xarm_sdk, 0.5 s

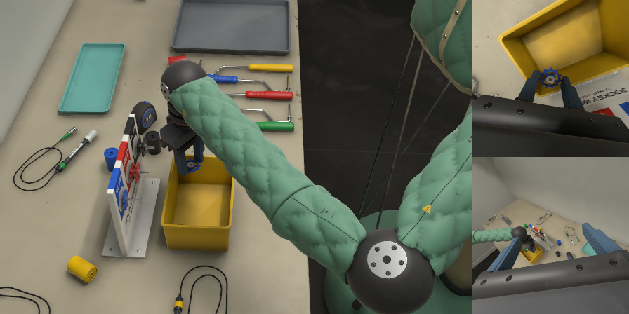R 622 -269 1368, 74 53 -40, 57 -82 -3, 110. L 707 67 917, 1 0 -100, 79 61 1, 40. Camera 782 883 1762, -15 -69 -71, -98 21 0
right.set_servo_cartesian([621.5, -269.4, 1368.3, -175.9, -66.4, 31.2])
right.set_gripper_position(850)
left.set_servo_cartesian([706.7, 66.8, 916.9, 179.6, 0.1, 127.5])
left.set_gripper_position(309)

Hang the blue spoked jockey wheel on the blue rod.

right.set_servo_cartesian([621.8, -269.5, 1368.2, -176.1, -66.4, 31.4])
left.set_servo_cartesian([707.7, 67.0, 922.8, 179.3, 0.3, 125.5])
left.set_gripper_position(235)
